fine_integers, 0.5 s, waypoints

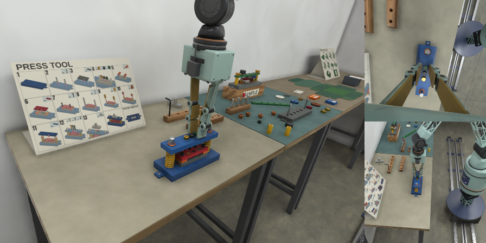R 667 -12 973, 0 0 -100, -90 44 0, 28. Base. Camera 491 623 1292, 31 -85 -42, -92 -38 10
66653,-1174,97338,16661,-26615,-45,2815,0,0,0

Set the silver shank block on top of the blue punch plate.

70706,-8004,101377,13910,-28720,520,4404,-9,9,-1
